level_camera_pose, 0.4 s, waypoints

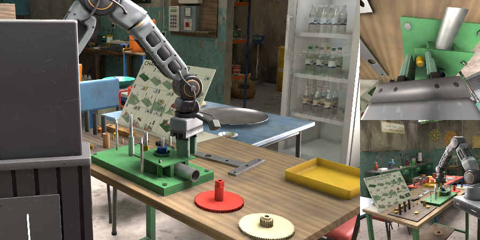R 25 395 1229, 1 100 -1, -53 0 -85, 26. Base. Camera 474, 0 24 97, 100 -1 0
R506599557501600499447500415026 B500500500

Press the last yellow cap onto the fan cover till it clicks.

R506596557501600499447500415026
